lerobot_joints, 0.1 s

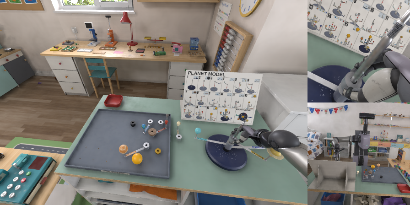R joints 110 107 65 111 -106 -45 46, 435 -420 918, 19 32 -93, 87 -50 0, 22, tips 13 21 104, 20 55 105, 5 56 105, -9 36 47. Torso joints 758. Base. Head -8 41. Camera 134 -15 1439, 75 -10 -66, -14 -99 0
{"j1.pos": 110.4, "j2.pos": 107.3, "j3.pos": 64.6, "j4.pos": 110.8, "j5.pos": -106.0, "j6.pos": -45.1, "j7.pos": 46.0, "grip.pos": 27, "thumb_x.pos": 13.5, "thumb_y.pos": 20.9, "thumb_z.pos": 104.2, "index_x.pos": 20.3, "index_y.pos": 55.4, "index_z.pos": 105.3, "middle_x.pos": 5.3, "middle_y.pos": 55.6, "middle_z.pos": 104.6, "ring_x.pos": -8.8, "ring_y.pos": 35.9, "ring_z.pos": 47.0, "t1.pos": 757.7, "forward.pos": 0.0, "left.pos": 0.0, "turn_left.pos": 0.0, "pan.pos": -8.0, "tilt.pos": 40.9}

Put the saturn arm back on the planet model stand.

{"j1.pos": 109.5, "j2.pos": 107.0, "j3.pos": 62.2, "j4.pos": 110.3, "j5.pos": -107.5, "j6.pos": -42.0, "j7.pos": 47.0, "grip.pos": 9, "thumb_x.pos": 15.6, "thumb_y.pos": 42.9, "thumb_z.pos": 97.0, "index_x.pos": 18.2, "index_y.pos": 42.3, "index_z.pos": 101.1, "middle_x.pos": 4.3, "middle_y.pos": 45.6, "middle_z.pos": 100.9, "ring_x.pos": -8.8, "ring_y.pos": 35.9, "ring_z.pos": 47.0, "t1.pos": 757.7, "forward.pos": 0.0, "left.pos": 0.0, "turn_left.pos": 0.0, "pan.pos": -8.0, "tilt.pos": 40.9}
